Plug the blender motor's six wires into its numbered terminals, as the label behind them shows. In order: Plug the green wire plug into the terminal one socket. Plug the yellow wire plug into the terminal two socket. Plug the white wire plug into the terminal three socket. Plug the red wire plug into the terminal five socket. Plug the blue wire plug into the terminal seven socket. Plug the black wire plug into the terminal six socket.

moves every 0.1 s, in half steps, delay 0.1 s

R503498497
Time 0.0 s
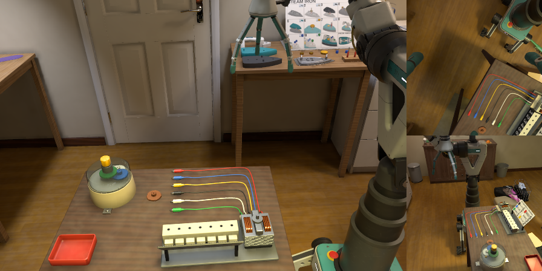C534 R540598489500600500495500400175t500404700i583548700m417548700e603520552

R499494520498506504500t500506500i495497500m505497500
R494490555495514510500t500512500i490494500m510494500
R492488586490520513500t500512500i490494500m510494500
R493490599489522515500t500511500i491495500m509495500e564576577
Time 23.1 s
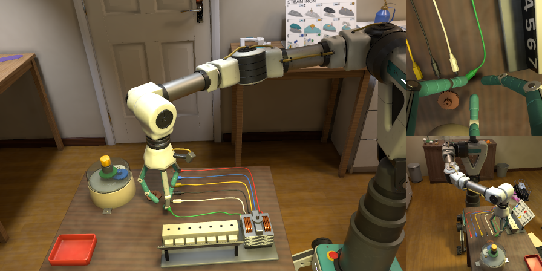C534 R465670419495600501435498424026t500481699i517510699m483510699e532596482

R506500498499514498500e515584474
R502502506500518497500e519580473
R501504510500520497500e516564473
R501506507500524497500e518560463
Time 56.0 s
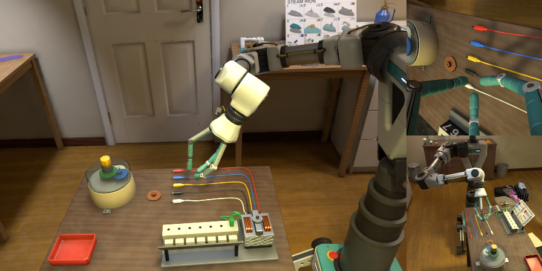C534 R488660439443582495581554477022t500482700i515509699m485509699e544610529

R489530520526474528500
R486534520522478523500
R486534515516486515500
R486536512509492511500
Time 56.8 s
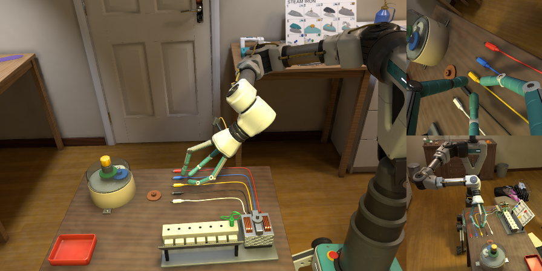C534 R482670444429571498571571502022t500482700i515509699m485509699e548613534

hold
hold
R485514497t500498500i502501501m498501500
R470530496
R468544496
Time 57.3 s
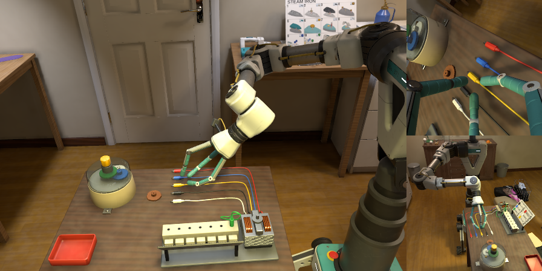C534 R481671444429571498571571502024t500481700i516509699m484509699e548613534

R477542498
R490528498
hold
Ri501505501m499504501
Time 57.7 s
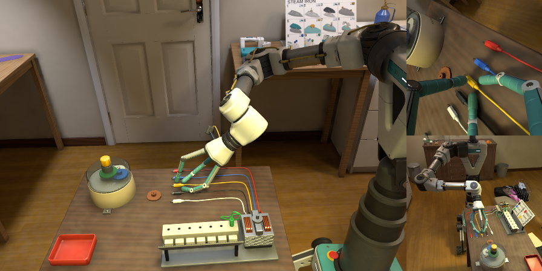C534 R477677444429570498570571502022t500480700i516505698m484505698e548616532

Rm499506502
Ri502508502m498507503
Rt500487500i485496498m514496498
Rt500485500i479493492m520493492
Rt500485501i482494493m517494493
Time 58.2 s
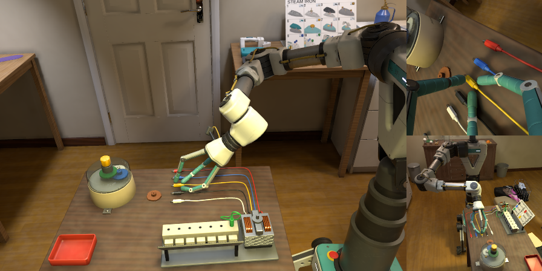C534 R477677444429571498571571502018t500473700i509502697m491502697e548616532

R502500499t500484500i492501497m509501497
Ri491503497m510502497
hold
Ri492501498m509501498
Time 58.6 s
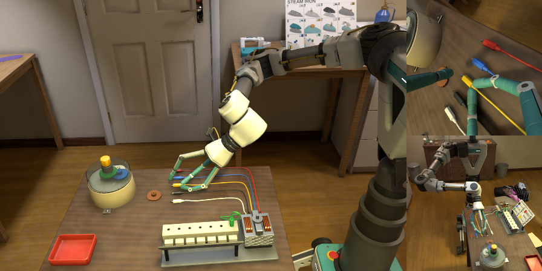C534 R477678444429571498571571502028t500454700i507501696m493501696e549616532

hold
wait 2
R502490499
R503478497
R505452490499502498500
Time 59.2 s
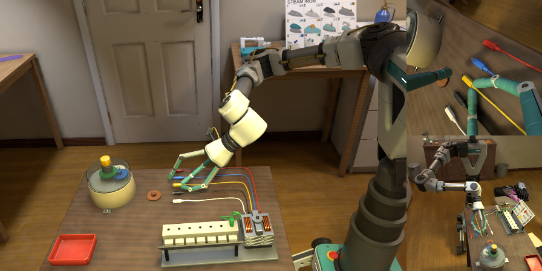C534 R477678444429571498571571502028t500453700i507501696m493502696e548616533

R510432481496504495500e484468493
R515416469486516483500e476464481
R519414460475528471500
R520420456463538460500
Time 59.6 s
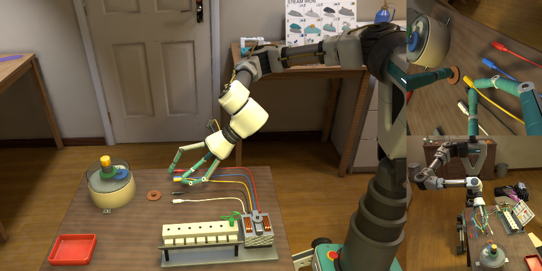C534 R478669442432573498573568498028t500453700i507502696m493502696e546612531

R523432454458542454500
R525444455457546453500
R525450452455546451500
R525456449455546451500
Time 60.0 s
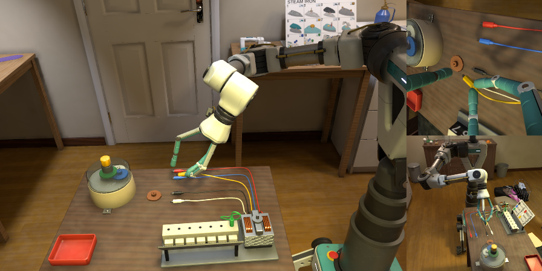C534 R483657435451587493583544466028t500453700i507502696m493502696e542610524

R525460449454546453500
R527466448455546454500
R529472448457546453500
R529478448455546451500
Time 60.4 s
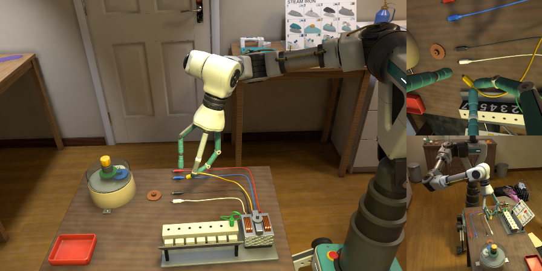C534 R489651425474594479577508437028t500453700i507502696m493502696e540613517

R529482448455546451500
R528490450455546454500
R529494451455546454500
R527500455458544457500
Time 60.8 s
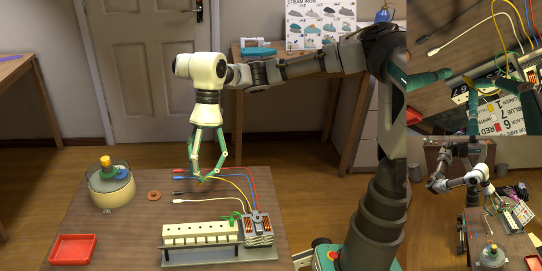C534 R495648415492591459554469421028t500453700i507502696m493502696e542621513

R524502461462540459500
R521508463466534463500
R521512463470530468500
R521518460475526474500
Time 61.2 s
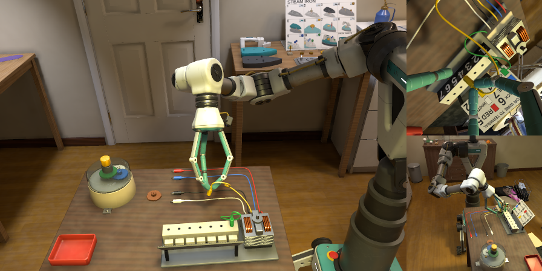C534 R500648406502579438519439423028t500453700i507502696m493502696e548634512

R523524459480520480500
R520528462487512488500
R515532469
R510526478
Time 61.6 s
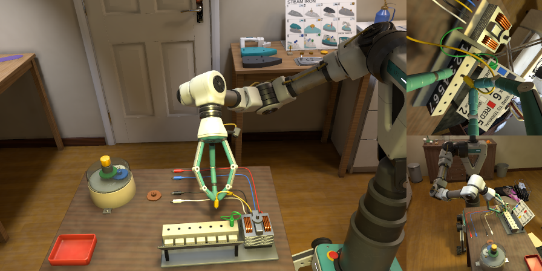C534 R503651400504571430504430429028t500453700i507502696m493502696e552640511

R507520486
R502510493
hold
hold
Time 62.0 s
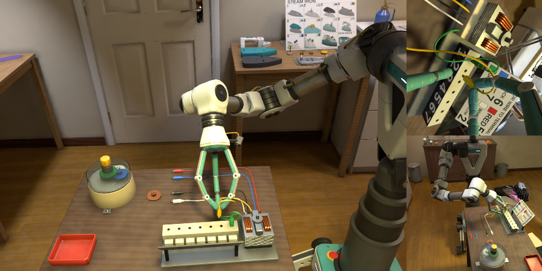C534 R504655397504571429503429430028t500453700i507502696m493502696e553643510

hold
hold
R503502492497500497500
R507504486496500493500
R507508481496500493500
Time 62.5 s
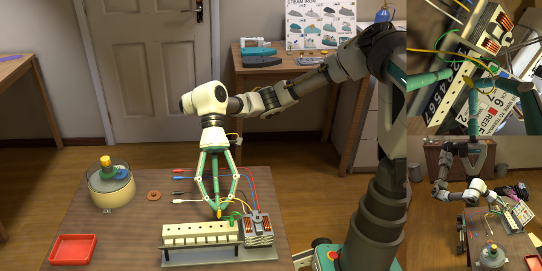C534 R504655397504570429503429430028t500453700i507502696m493502696e553643510

R506508479
R506508482499500498500
R504508489
R503510495
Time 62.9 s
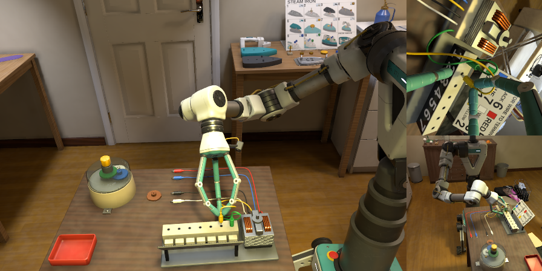C534 R505657394506569428500428431028t500453700i507502696m493502696e553644507

R502512499
hold
hold
hold
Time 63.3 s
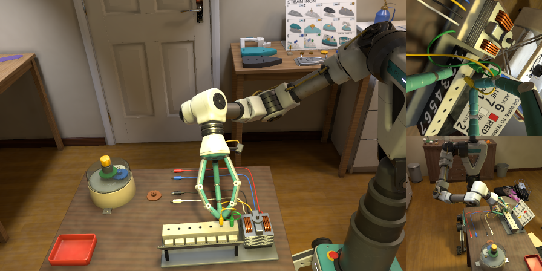C534 R505659394506569428501427431029t500453700i508502696m493503696e554645507

R503506497
R504510499
R503516500
R503520503
R503524503
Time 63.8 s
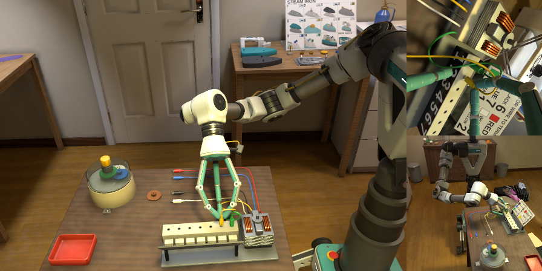C534 R505659394506568427501427431030t500453700i508504697m494505696e555645508

R503526503
R503524500
hold
Ri490492497m507491497
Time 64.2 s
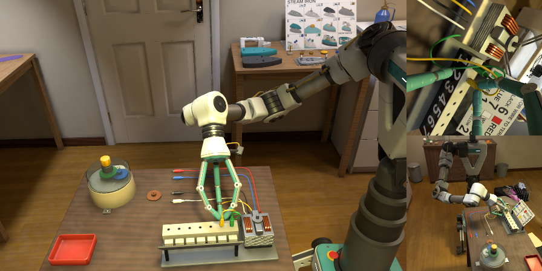C534 R506661395506568427501427432034t500453700i509508697m494510697e556647508

Rm507490497
hold
Ri490491496
R500522497
R499526498
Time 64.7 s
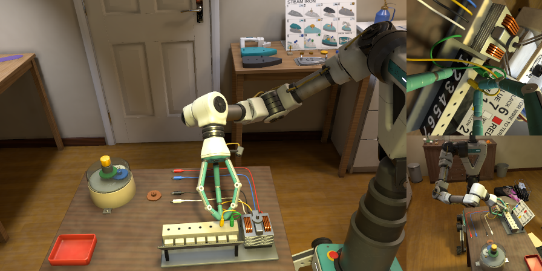C534 R506661395506568427501426432035t500453700i509509697m494510697e556647508

hold
R502520499
hold
hold
R503510497t500506500i507499503m492498503
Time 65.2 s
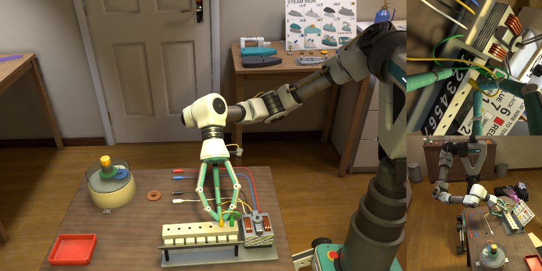C534 R505662395506568427501426432035t500453700i508509697m493510697e556647508

R503502495t500511500
R503492492t500512500
R502476490t500512500
R504470499t500512500
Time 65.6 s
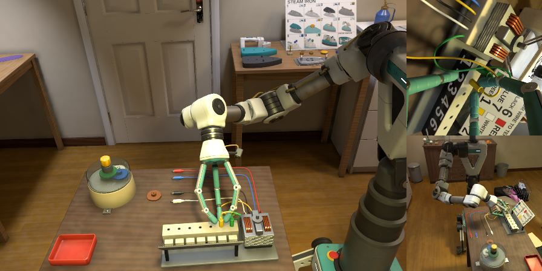C534 R505663394507569428500427431031t500465700i513507699m486508700e556647508

R501470510t500513500
R496464530501498502500t500503500i499500500m502499500
R489456546505494506500t500507497i485492495m514492495
R483456554516484518500t500503500i501501500m499501500
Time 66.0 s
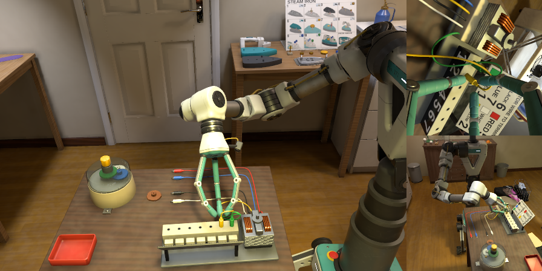C534 R505657397507569428501428431023t500477700i514508700m487507700e554645509

R479464549527472532500
R481474540538462541500t500501501
R482482534542456546500t500502500
R484488530543454547500
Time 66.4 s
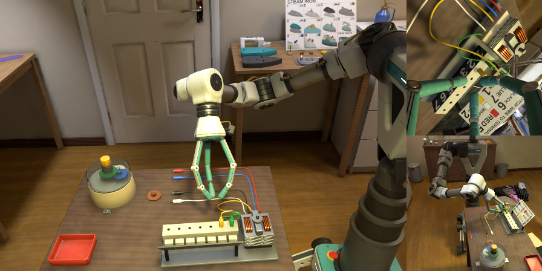C534 R501652406503580440525442423022t500481699i515508700m486508699e549635513

R484494527545454549500
R484498527545454549500
R485502526545454549500
R482506526545454549500
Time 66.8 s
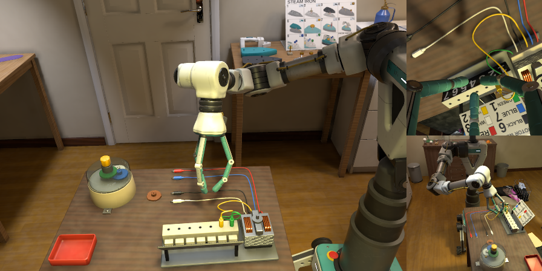C534 R497652413492592462559474424022t500483699i515509700m485509700e542622512

R484512524545454549500
R484516524545454549500
R486520523545454549500
R487522522545456549500
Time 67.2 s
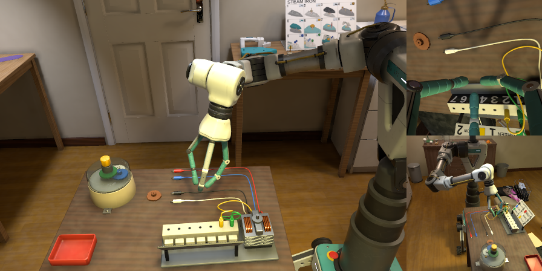C534 R492655420469594484582518445022t500483699i515509700m485509700e539612513

R487524519542456549500
R490526516539458545500
R490526516537460542500
R493526514534466537500
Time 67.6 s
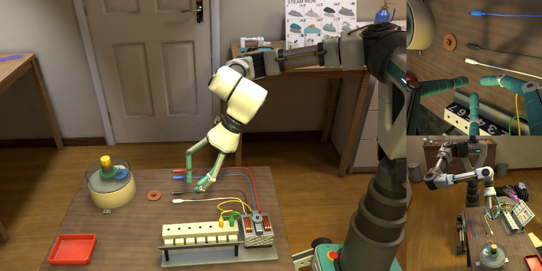C534 R488659423449586494583547471022t500483699i515509700m485509700e538609515

R492528509530470532500
R492530509526474528500
R489532509521478524500
R489534509516484518500
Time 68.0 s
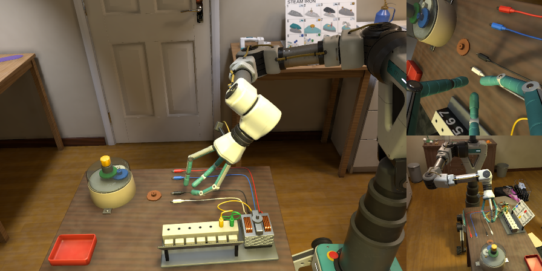C534 R486663426434575497575566495022t500483699i515509700m485509700e539608517

R490536506509490511500
R494530502
R494520500501498502500
R499510498
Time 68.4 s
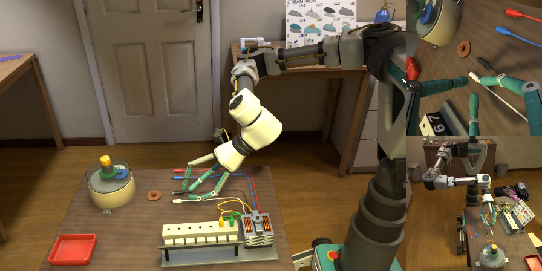C534 R483669427430571497571571503022t500483699i515509700m485509700e540610518

hold
hold
hold
R486514496t500498500i502501500m498501500
R469530495500502500500
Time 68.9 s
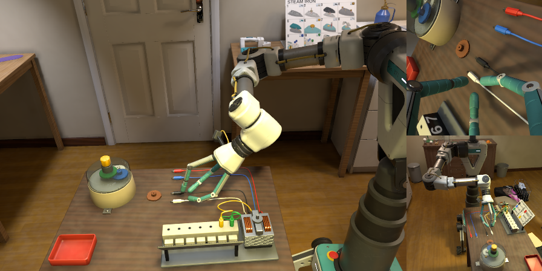C534 R483670427429571497571571503022t500483699i515509700m485509700e540610518

R468542496i501501500
R476542497
R490528498
hold
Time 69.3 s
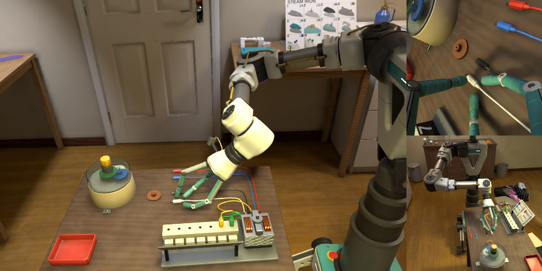C534 R478676427430571498571571503025t500481699i516509699m484509699e540613516

Ri501504501m499504501
Ri502506502m498505502
Ri502507502m498507502
Rt500486500i486496498m514495498
Rt500485501i480493492m520492492
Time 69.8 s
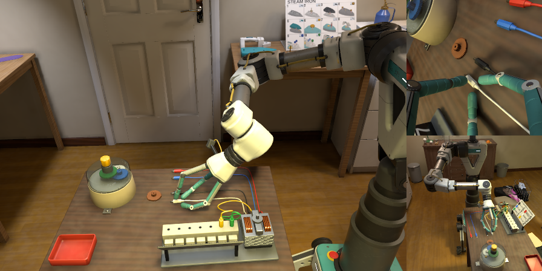C534 R478677426429570497570571503022t500481699i515505698m485505698e540614516

Rt500484501i482494493m517493493
Rt500484500i491501497m510500496
hold
hold
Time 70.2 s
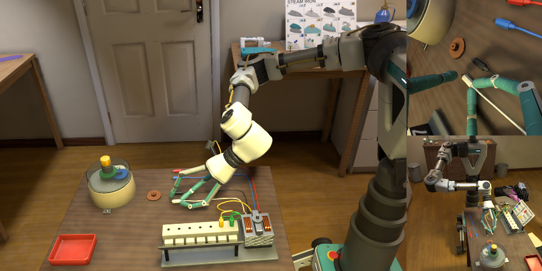C534 R478678427429571497571571503023t500461700i507500695m493500695e540614516

hold
hold
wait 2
R502490499
R503476497
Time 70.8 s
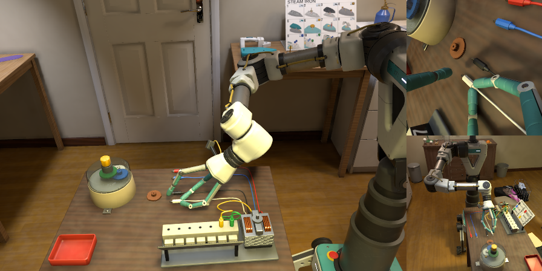C534 R478678427429571497571571503028t500453700i507501696m493501696e540614516

R505452493499502498500
R508432488496504495500
R510418481486516483500
R513414475474528472500
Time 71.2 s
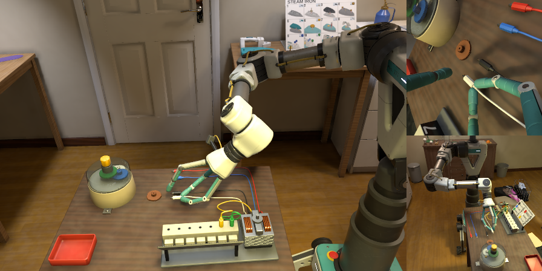C534 R478672426430571497571570501028t500453700i508502696m494502696e539612516

R515420474463538460500
R516432473458544454500
R515444474457546453500
R515452471457546453500
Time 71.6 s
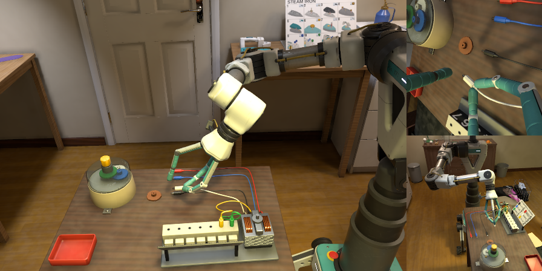C534 R481659422445583495582552475028t500453700i508502697m494502696e538609512

R515458471457546453500
R518460472454546453500
R518466472454546453500
R519472470454546453500
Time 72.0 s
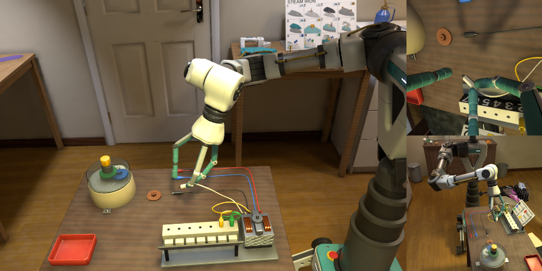C534 R485652417468593484580518443028t500453700i508502697m494502696e537611508

R519478470457546453500
R521482469457546453500
R521488472457546453500
R519494473457544456500
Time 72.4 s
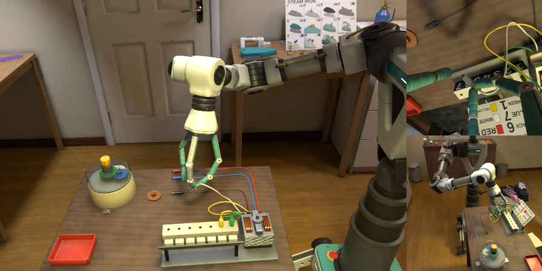C534 R490648411488593465561479424028t500453700i508502697m494502696e539618506

R518500474458542457500
R516502476460538460500
R516506478466534463500
R516510478470530468500
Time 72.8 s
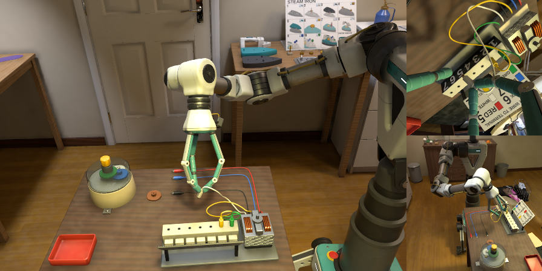C534 R494647405500583444531447421028t500453700i508502697m494502696e543628507

R516518476475526474500
R516524473479522479500
R516530473
R512532474
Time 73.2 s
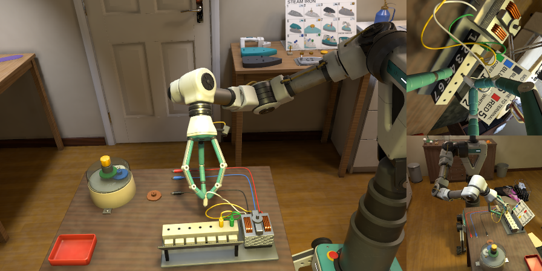C534 R496649401504573431508431428028t500453700i508502697m494502696e549638507

R507528481499502498500
R504520489
R503512495
R503504497
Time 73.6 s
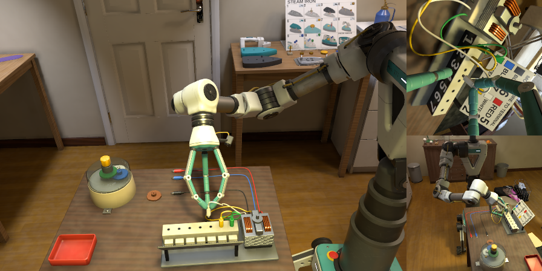C534 R497654397504571429503429429028t500453700i508502697m494502696e551641506

hold
hold
R502500490496500495500
R503504485493500492500
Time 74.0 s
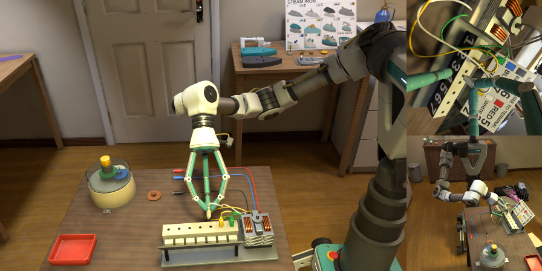C534 R498655397504570429503429430028t500453700i508502697m494502696e551642506

R505508478493500492500
R505508478
R504508483
R504510489
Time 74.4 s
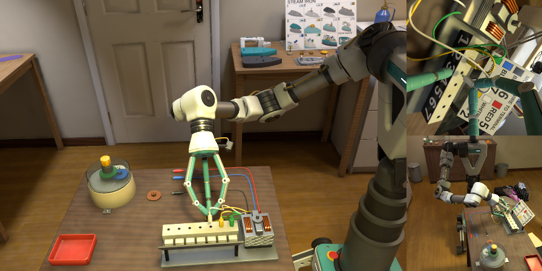C534 R498656394506568427501427432028t500453700i508502697m494502696e552643504

R502512496
R503512497
R503514500
R503514500
